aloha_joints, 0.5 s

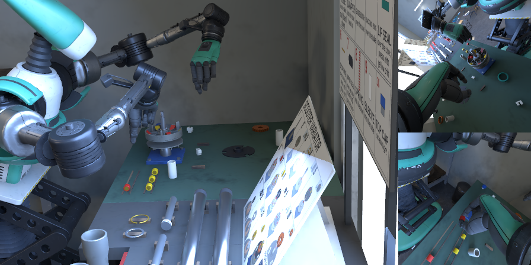R joints 107 46 -76 122 122 -71 -24, 358 -12 105, -21 -2 -98, -22 98 2, 2, tips 15 35 124, 16 59 125, 7 45 63, -10 42 56, -22 42 51. L joints 115 54 -73 84 128 -100 -69, 531 213 172, 0 0 -100, 34 94 0, 9, tips 15 -30 125, 15 -64 126, 6 -44 74, -10 -41 65, -21 -39 59. Torso joints 94. Base. Camera 688 -1533 626, -10 94 -32, 99 8 -7
[2.002, 0.939, -1.280, 1.473, 2.226, -1.739, -1.203, 0.09, 0.015, -0.030, 0.125, 0.015, -0.064, 0.126, 0.006, -0.044, 0.074, -0.010, -0.041, 0.065, -0.021, -0.039, 0.059, 1.872, 0.803, -1.324, 2.128, 2.122, -1.243, -0.425, 0.02, 0.015, 0.035, 0.124, 0.016, 0.059, 0.125, 0.007, 0.045, 0.063, -0.010, 0.042, 0.056, -0.022, 0.042, 0.051, 0.094, 0.000, 0.000, 0.000]

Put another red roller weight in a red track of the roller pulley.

[2.004, 0.939, -1.279, 1.472, 2.227, -1.740, -1.204, 0.09, 0.015, -0.030, 0.125, 0.015, -0.065, 0.126, 0.006, -0.043, 0.074, -0.010, -0.041, 0.066, -0.021, -0.039, 0.059, 2.032, 0.432, -1.165, 1.757, 2.227, -1.501, -0.839, 0.00, 0.016, 0.045, 0.121, 0.018, 0.049, 0.122, 0.007, 0.045, 0.063, -0.010, 0.043, 0.055, -0.021, 0.042, 0.051, 0.093, 0.000, 0.000, 0.000]
